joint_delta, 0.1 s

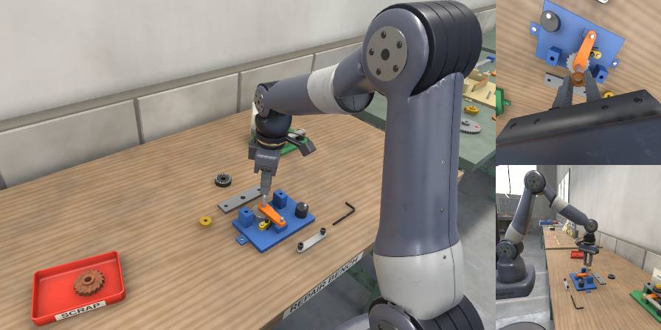R joints 10 29 90 0 61 -51, 486 -76 108, 0 0 -100, -66 75 0, 22. Torso joints 484. Base. Camera 13 365 641, 63 -51 -59, -60 -80 5

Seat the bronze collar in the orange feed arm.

R501507504500489499478 B500500500
